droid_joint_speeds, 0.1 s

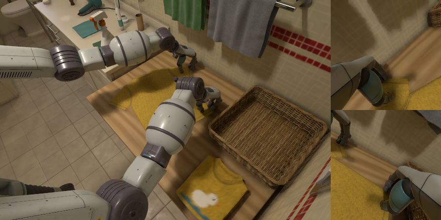R joints 50 11 -35 71 8 -68 36, 851 -81 25, 0 -1 -100, 100 -9 0, 29, tips 21 33 153, 29 82 154, 6 83 154. L joints 62 12 -28 43 26 -51 5, 955 200 21, 0 -1 -100, -100 10 0, 40, tips 21 -27 153, 30 -88 154, 6 -88 154. Torso joints 549. Base. Camera 404 -468 771, 30 53 -79, 82 -57 -7

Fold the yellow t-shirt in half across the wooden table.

[-0.01, 0.00, 0.00, -0.02, -0.01, 0.03, 0.00, 0.76, 0.000, 0.000, 0.000, 0.000, 0.000, 0.000, 0.000, 0.000, 0.000, 0.01, -0.01, 0.00, -0.03, 0.00, 0.02, -0.01, 0.66, 0.000, 0.000, 0.000, 0.000, 0.000, 0.000, 0.000, 0.000, 0.000, 0.000, 0.000, 0.000, 0.00]
